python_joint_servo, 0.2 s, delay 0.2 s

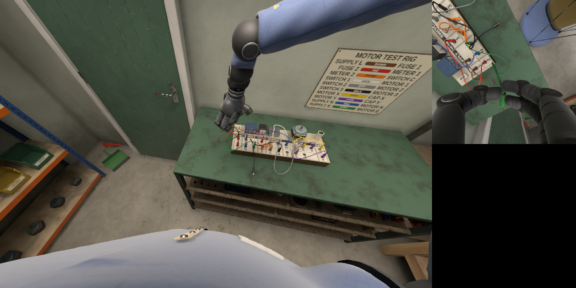R joints 118 18 -113 120 -60 12 47, 618 48 273, 5 9 -99, -81 59 1, 1, tips 0 -15 159, 15 5 160, -15 12 161. Torso joints 786. Base. Camera 131 11 755, 60 12 -79, 19 -98 0
arm.servo_j([2.059, 0.319, -1.979, 2.102, -1.051, 0.206, 0.824])
arm.gripper.move(0.001)
arm.move_thumb(0.000, -0.015, 0.159)
arm.move_index(0.015, 0.005, 0.160)
arm.move_middle(-0.015, 0.012, 0.161)
torso.move(0.786)
base.move(0.000, 0.000, 0.000)

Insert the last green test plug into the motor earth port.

arm.servo_j([2.063, 0.432, -1.994, 2.022, -1.203, 0.413, 1.418])
arm.gripper.move(0.000)
arm.move_thumb(0.000, -0.008, 0.155)
arm.move_index(0.015, 0.000, 0.157)
arm.move_middle(-0.015, 0.005, 0.158)
torso.move(0.785)
